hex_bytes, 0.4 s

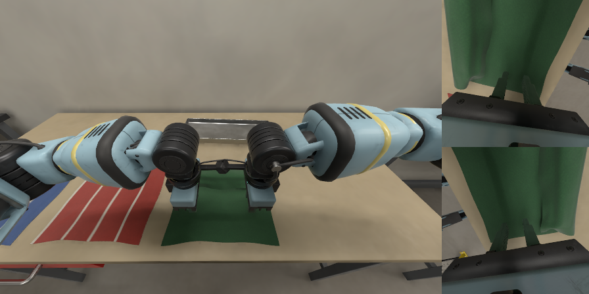R 82 386 194, -1 100 3, -1 -3 100, 30. L -76 388 194, 0 100 3, -1 3 -100, 30. Base. Head 0 43. Camera 1293, 0 68 73, 100 0 0

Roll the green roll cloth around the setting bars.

8007C9811800800800C067FF838812800800800C11800800800800800
